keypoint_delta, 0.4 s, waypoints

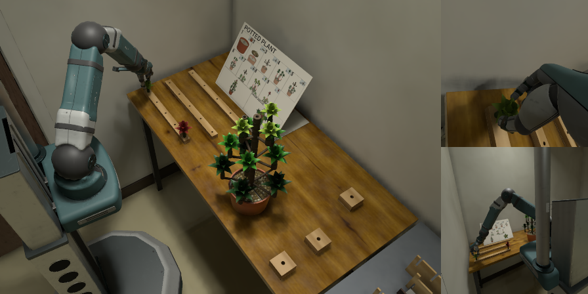R -320 1150 1303, -3 100 1, 22 0 98, 20, tips 15 23 124, 16 72 125, 6 44 74. Base. Camera 1976, 0 77 64, 100 0 0

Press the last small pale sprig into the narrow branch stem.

R500500500502500508498500491t500506500i500493500m500500499 B500500500
